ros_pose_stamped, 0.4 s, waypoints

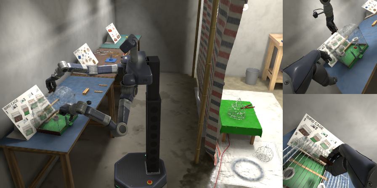R 683 17 317, 5 -2 -100, 94 -33 5, 12, tips 15 32 124, 21 58 126, 4 58 126, -13 59 122, -28 58 109. L 521 320 260, 31 -28 -91, -67 61 -42, 57, tips 14 -11 124, 24 -83 125, 7 -82 125, -10 -41 66, -21 -39 60. Base. Camera 118 1823 1185, -7 -89 -46, -100 8 -1
right_pose: {position: {x: 0.6830, y: 0.0173, z: 0.3171}, orientation: {x: 0.816, y: 0.577, z: 0.013, w: 0.021}}
right_gripper: {position: 0.0115}
right_thumb: {thumb_x: 0.0153, thumb_y: 0.0317, thumb_z: 0.1241}
right_index: {index_x: 0.0210, index_y: 0.0580, index_z: 0.1255}
right_middle: {middle_x: 0.0037, middle_y: 0.0584, middle_z: 0.1256}
right_ring: {ring_x: -0.0130, ring_y: 0.0590, ring_z: 0.1220}
right_little: {little_x: -0.0278, little_y: 0.0577, little_z: 0.1090}
left_pose: {position: {x: 0.5213, y: 0.3195, z: 0.2601}, orientation: {x: -0.395, y: 0.894, z: -0.195, w: 0.085}}
left_gripper: {position: 0.0569}
left_thumb: {thumb_x: 0.0144, thumb_y: -0.0106, thumb_z: 0.1245}
left_index: {index_x: 0.0240, index_y: -0.0829, index_z: 0.1253}
left_middle: {middle_x: 0.0069, middle_y: -0.0822, middle_z: 0.1250}
left_ring: {ring_x: -0.0098, ring_y: -0.0407, ring_z: 0.0663}
left_little: {little_x: -0.0211, little_y: -0.0392, little_z: 0.0597}
base: {forward: 0.0000, left: 0.0000, turn_left: 0.000}

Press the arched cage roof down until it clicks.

right_pose: {position: {x: 0.6823, y: 0.0180, z: 0.3198}, orientation: {x: 0.815, y: 0.579, z: 0.015, w: 0.023}}
right_gripper: {position: 0.0000}
right_thumb: {thumb_x: 0.0163, thumb_y: 0.0483, thumb_z: 0.1191}
right_index: {index_x: 0.0201, index_y: 0.0494, index_z: 0.1221}
right_middle: {middle_x: 0.0042, middle_y: 0.0543, middle_z: 0.1236}
right_ring: {ring_x: -0.0121, ring_y: 0.0550, ring_z: 0.1212}
right_little: {little_x: -0.0275, little_y: 0.0554, little_z: 0.1089}
left_pose: {position: {x: 0.5206, y: 0.3194, z: 0.2604}, orientation: {x: -0.394, y: 0.896, z: -0.188, w: 0.082}}
left_gripper: {position: 0.0579}
left_thumb: {thumb_x: 0.0146, thumb_y: -0.0104, thumb_z: 0.1245}
left_index: {index_x: 0.0240, index_y: -0.0831, index_z: 0.1253}
left_middle: {middle_x: 0.0069, middle_y: -0.0827, middle_z: 0.1250}
left_ring: {ring_x: -0.0099, ring_y: -0.0407, ring_z: 0.0658}
left_little: {little_x: -0.0208, little_y: -0.0393, little_z: 0.0598}
base: {forward: 0.0000, left: 0.0003, turn_left: 0.000}
